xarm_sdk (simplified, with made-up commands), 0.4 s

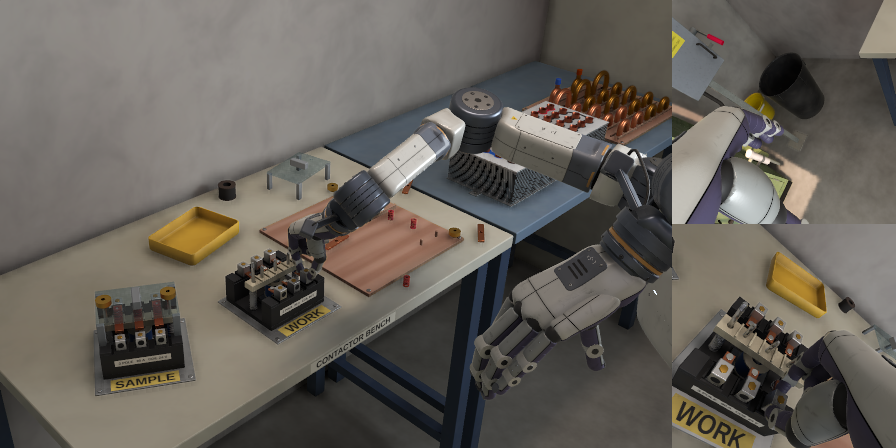R 663 -310 76, 2 -4 -100, 58 -81 5, 5, tips 16 33 124, 15 61 125, 7 45 63, -10 43 56, -22 42 51. L 527 337 390, 0 0 -100, -100 0 0, 96, tips 15 12 123, 21 -106 124, 4 -106 125, -13 -107 122, -28 -104 102. Base. Camera 836 895 904, -16 -84 -51, -99 17 3
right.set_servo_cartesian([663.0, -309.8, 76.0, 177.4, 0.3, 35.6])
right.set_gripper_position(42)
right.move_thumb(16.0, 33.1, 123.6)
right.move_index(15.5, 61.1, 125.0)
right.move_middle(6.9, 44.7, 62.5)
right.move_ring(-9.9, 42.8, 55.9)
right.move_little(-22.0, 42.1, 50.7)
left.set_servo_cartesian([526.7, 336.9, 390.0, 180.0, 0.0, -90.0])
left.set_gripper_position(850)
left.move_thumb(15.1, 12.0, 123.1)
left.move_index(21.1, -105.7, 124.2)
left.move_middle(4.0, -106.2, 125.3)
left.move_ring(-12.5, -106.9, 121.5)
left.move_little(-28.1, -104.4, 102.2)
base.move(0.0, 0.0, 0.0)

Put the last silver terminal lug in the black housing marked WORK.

right.set_servo_cartesian([662.4, -310.0, 71.4, 177.9, -0.7, 34.6])
right.set_gripper_position(0)
right.move_thumb(17.4, 44.5, 119.8)
right.move_index(17.7, 49.0, 120.6)
right.move_middle(6.8, 44.8, 63.4)
right.move_ring(-10.1, 42.3, 55.8)
right.move_little(-21.6, 42.2, 50.6)
left.set_servo_cartesian([526.6, 336.8, 390.0, 180.0, 0.0, -90.0])
